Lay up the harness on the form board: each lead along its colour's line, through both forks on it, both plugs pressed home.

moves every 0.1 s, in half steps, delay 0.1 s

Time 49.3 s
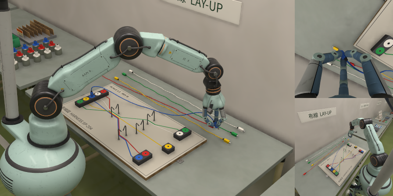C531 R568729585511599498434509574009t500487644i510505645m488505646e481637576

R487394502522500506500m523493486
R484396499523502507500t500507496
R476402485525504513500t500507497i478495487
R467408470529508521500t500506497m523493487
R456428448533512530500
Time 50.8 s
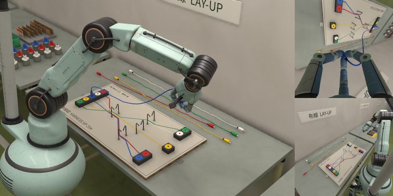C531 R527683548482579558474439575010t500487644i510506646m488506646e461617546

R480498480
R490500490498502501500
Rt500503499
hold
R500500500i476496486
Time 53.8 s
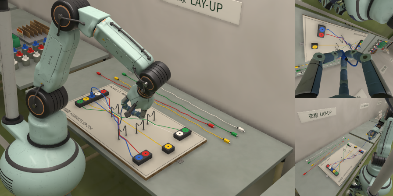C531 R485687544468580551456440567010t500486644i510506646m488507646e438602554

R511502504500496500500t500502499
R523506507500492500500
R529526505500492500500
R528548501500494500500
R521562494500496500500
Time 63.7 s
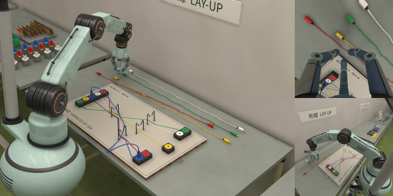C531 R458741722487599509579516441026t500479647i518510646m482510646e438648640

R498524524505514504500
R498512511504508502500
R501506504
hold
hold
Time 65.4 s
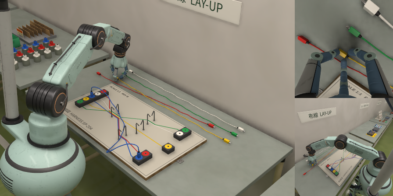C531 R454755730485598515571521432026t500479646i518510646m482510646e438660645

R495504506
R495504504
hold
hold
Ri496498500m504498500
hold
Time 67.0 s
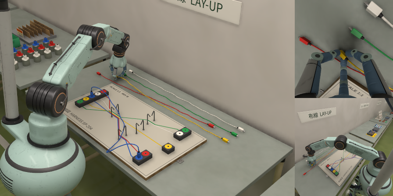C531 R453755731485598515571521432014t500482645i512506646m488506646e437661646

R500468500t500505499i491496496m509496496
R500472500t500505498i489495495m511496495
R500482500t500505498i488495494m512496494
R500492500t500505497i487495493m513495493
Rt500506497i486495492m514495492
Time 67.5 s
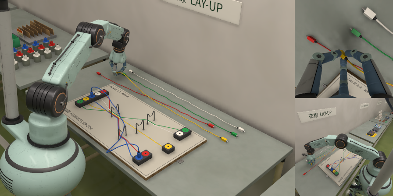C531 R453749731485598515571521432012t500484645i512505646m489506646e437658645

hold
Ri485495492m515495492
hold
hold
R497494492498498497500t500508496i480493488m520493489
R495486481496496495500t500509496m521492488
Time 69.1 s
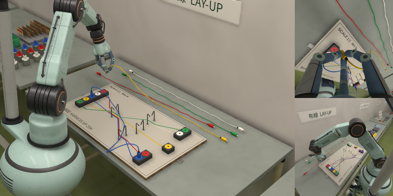C531 R444724691524596490585474455009t500487644i511505646m489506646e421621625

R421488419483480471500t500506497i478494487m522494487
R416498423485482471500
R417510430487484472500
R426522438488486474500
R445542454491490482500t500505497i477495486
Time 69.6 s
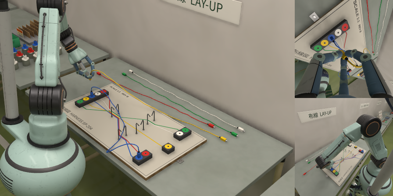C531 R425722670552584485580446474009t500487644i511505646m489506646e407612616

R467558473493494490500
R487562490t500505498m522495487
R498556497500500500500
R502542499m523495487
R499526498
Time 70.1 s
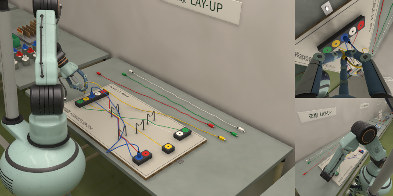C531 R419737665558580485577440480009t500487644i511506646m489506646e400618624

R500514500t500504498
R500506500
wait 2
Ri476495486
Rm523495486
Rt500503499
hold
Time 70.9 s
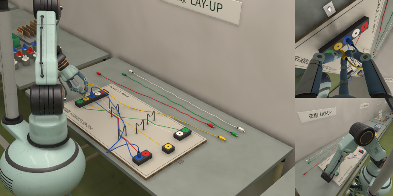C531 R419740664558580485577440479009t500487644i511506646m489506646e399620626

R500502500
R500506503498500497500m524496486
R501510504496500495500
R502512503498500494500i476496486
R503512500498500494500
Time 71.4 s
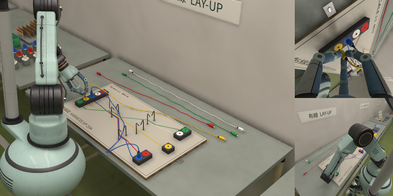C531 R419741665559579484576439480009t500487644i511506646m489506646e398622628

R503512498t500502499
R503510498
R502510499
R500508500
R500506500
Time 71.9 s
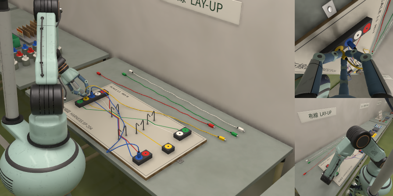C531 R419743665562577483574436481009t500487644i511506646m489506646e398624630

hold
hold
hold
R500510500
R500516500
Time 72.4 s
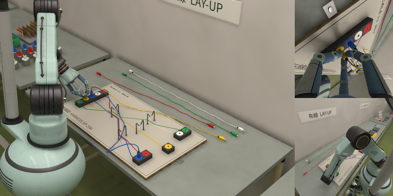C531 R419744665562577483574436481010t500487644i511507646m489507646e398624630

R500518500
R500520500i476494485
hold
R502512499t500507496i482487488m520486487
Ri482486488
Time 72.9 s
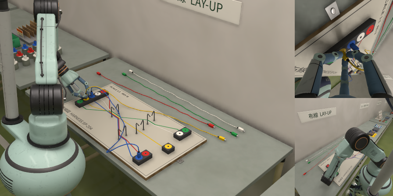C531 R419746665562576483574436481011t500489643i511510645m489510646e397626632

hold
Rt500504498i481490489m520490488
Ri481491489
hold
R503504500i480491488
R503500500m521491487
R503496500i480492489
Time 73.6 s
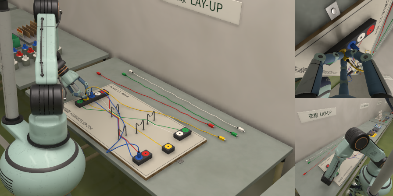C531 R419747665562577483574436481007t500491642i511506645m489506646e397626632

R503494500m521492488
Ri480494489m521493488
Rt500506497
R500498500
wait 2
Rt500503499i489497495m512497495
Rt500501500i499500500m501500500
Rt500498500i502501500m498501500
Rt500496500i503502500m497502500
Rm498502499
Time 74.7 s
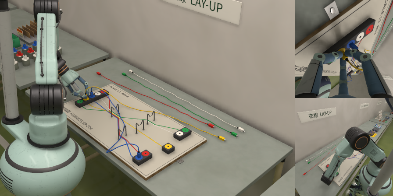C531 R419746665562577483574436481009t500488643i512504646m487505647e397625631

hold
Rt500499501i504503500m497503500
Rt500498502i504504500m497503500
R496496501t500496503m497503501
R490488503t500496502
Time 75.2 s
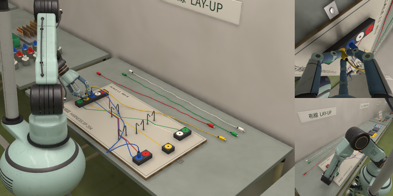C531 R419746665562577483574436481019t500484644i516508646m484508646e398625631

R479472506t500497501
R469456509t500498501i500501501m500501500
R470434507500496500500m500501500
R484414502500492503500
R518414487500480507500
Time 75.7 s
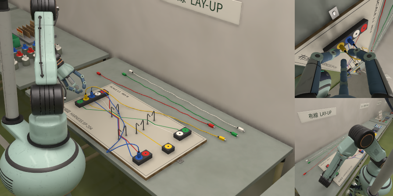C531 R414736666562577484575436482025t500480647i518510647m482510647e396620626

R566428468501464512500
R598446453499454516500
R607458449498450517500
R607470449496450515500
R611484448494450515500
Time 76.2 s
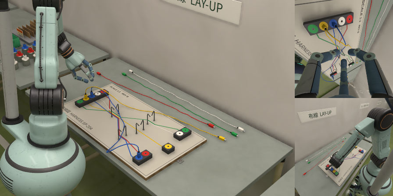C531 R431718658554584504584446509025t500479647i518510647m482510647e409602598

R610496449492452513500
R607502452492454513500
R595506456491458512500
R587506462492462509500
R577506466492468506500
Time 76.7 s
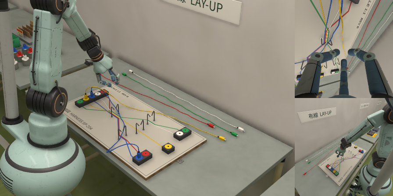C531 R460717645536592518577460549025t500479647i518510647m482510647e416597578

R577506466494468505500
R577506466494468505500
R581506464492466506500
R582508463490464507500
R591510458489458508500
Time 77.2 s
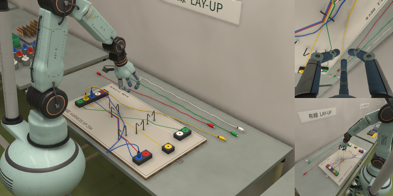C531 R481719636523595522561469573025t500479647i518510647m482510647e423599580

R607512452486452508500
R612512450484450505500
R614512449482450503500
R612512450481450502500
R611512451482450499500
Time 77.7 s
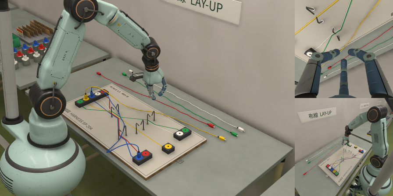C531 R509722624507598516526483595025t500479647i518510647m482510647e443607585

R611512451482450499500
R612514450482450499500
R611518451482450499500
R609522452480450497500
R608532453481448495500
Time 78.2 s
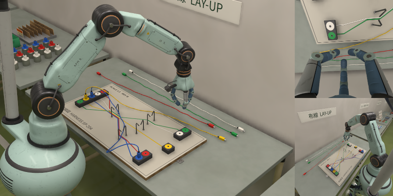C531 R540725611502600502480499598025t500479647i518510647m482510647e466622586

R602546455482448493500
R594558459483448491500
R582562465486452491500
R565558473488460491500
R550550480490470490500
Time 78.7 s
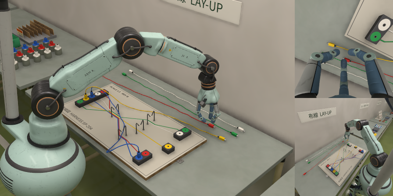C531 R567738598509599489437514577025t500479647i518510647m482510647e483644586

R530534490494480492500
R516520498498488494500
R509508498
R503504500499498498500
hold
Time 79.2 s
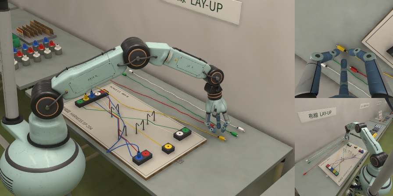C531 R575746595516598487426521564025t500479647i518510647m482510647e487652585

hold
hold
R500500500
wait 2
R502508499
R504516499
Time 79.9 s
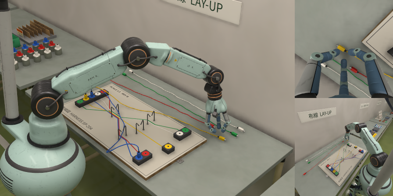C531 R575747595516598486426521564025t500479647i518510647m482510647e487652585

R509528498
R512536496501500502500
R508534497
R504524499
R505514496
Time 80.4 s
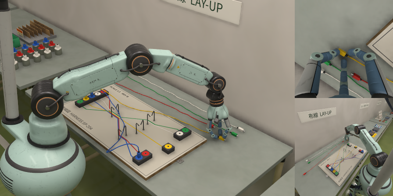C531 R577755595515598487426520564025t500479647i518510647m482510647e490659585

R505508494
R507506492t500499500
R508506494
Rt500497501
R500504497
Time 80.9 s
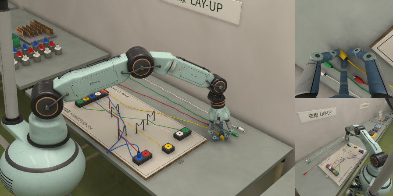C531 R579756593516598487426521564024t500481646i518510647m482510647e491662584

hold
Rt500497501
Rt500497501
hold
Ri495497500m504497500
Rt500500501
Rt500501500i495497500m505497500
Ri495497500m505498500
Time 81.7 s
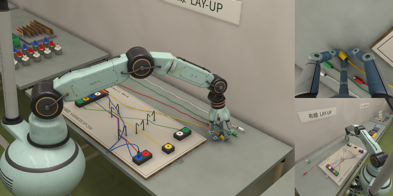C531 R579756593516598487426521564024t500478647i516509647m484509647e491662584

R500502500i495497500m501500500
Ri495497500
Rt500503499i496498498m505497498
Rt500506498i493496495m510495495
R500502500
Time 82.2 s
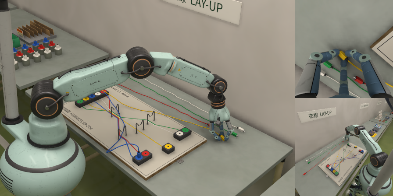C531 R579756593516598487426521564018t500478647i511506648m485508647e491662584

R500496500
R500488500t500506498i493497496
R500476500i491497496m509495496
R500466500t500504498i489497495m510495495
R500472500t500505498i488497494m512495494
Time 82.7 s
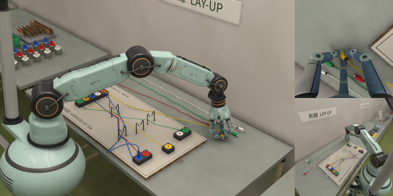C531 R579754593515598487426520564013t500482646i511505646m487506646e491660584

R500482500i487496493m513495493
R500490500t500506497i486496492m514494492
Ri485495492m515494492
Ri485496492
hold
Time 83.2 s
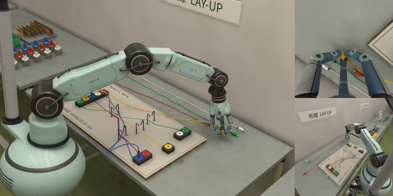C531 R579749593515598487426520564011t500484644i511504646m488505646e490658584

Ri484496492m516495492
hold
Rt500503499i486497493m515496493
R498490501503500500500t500504498i484497491m516495491
R496476501504500502500i483497491m517495491
R490456503507500502500
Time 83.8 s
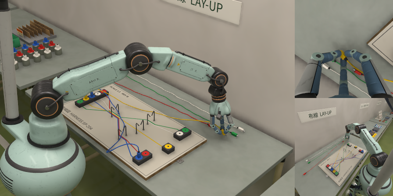C531 R579747593515598488426519564011t500484644i510505646m488506646e490657584

R486436505512500503500t500504499
R482414506516500505500i482496491m518495491
R478400507519500508500i481496490m519494490
R476394508522502509500
R476392508522502509500t500506497i479495488m521493488
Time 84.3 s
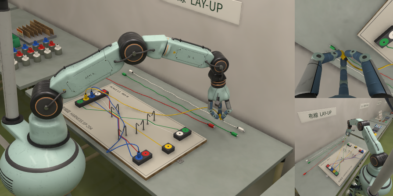C531 R574726595510599501425507566011t500485645i510505646m488506646e485645580

R476390505522500509500t500508496i477494486m523493486
R476394501521502511500i476494485m524492486
R469400489525504519500
R464406472529506528500t500506497
R458428449531510537500i476495485m523493486
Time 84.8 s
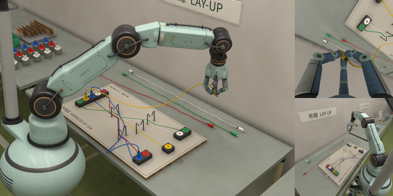C531 R565697595498597523428483567010t500486644i510505646m488506646e480635574

R454452429529512545500
R447470417528514544500t500505498i476495486
R442480411523518537500
R437482410516520528500
R435486414509520518500
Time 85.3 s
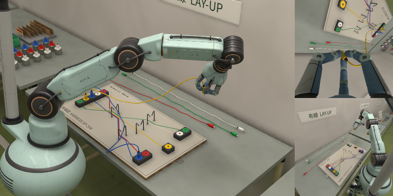C531 R553685578472585545448447567010t500486644i510505646m488506646e484641557

R441490422504518509500t500503499i478496487m522495488
R450494438501516504500t500504498i476495485m523494486
R468496461500510503500
R483498478498506501500m524494486
R493500488t500501500i479497488m521495489
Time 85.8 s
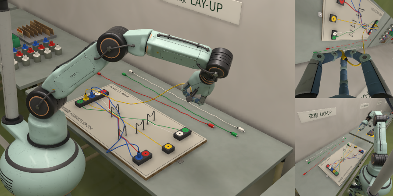C531 R539682559473580554464440571010t500486644i510505646m488506646e473627549

Rt500499501i482497491m518497491
Ri482497490
Ri480496488m521496488
Rm521495488
hold
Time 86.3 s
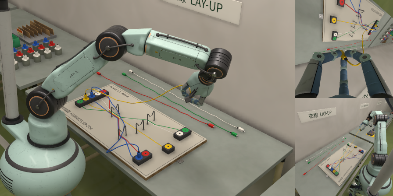C531 R538682558474580554465440572011t500485645i510505646m488506646e472626549

Ri480497489m520496489
hold
hold
R503500508500498500500i480496489
R502502519
